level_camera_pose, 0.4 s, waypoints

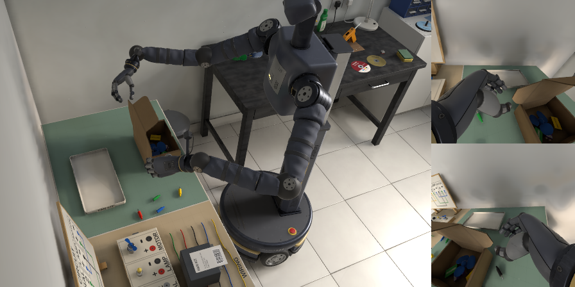R -303 1197 1421, 31 62 -72, -91 -2 -41, 30, tips 15 24 124, 21 69 125, 4 69 125, -12 70 122, -28 72 109. L -135 1193 1064, -36 64 68, 91 6 42, 30, tips 15 -24 125, 21 -69 125, 4 -69 125, -13 -70 122, -27 -72 109. Base. Camera 1366, 6 71 70, 100 -8 0
R424799605531562428409498459030t500500500i500500500m500500500r500500500l500500500 L466798516464564568591506542030t500500500i500500500m500500500r500500500l500500500 B500500500

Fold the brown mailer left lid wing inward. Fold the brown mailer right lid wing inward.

L465799515466562571591502541031t500501500
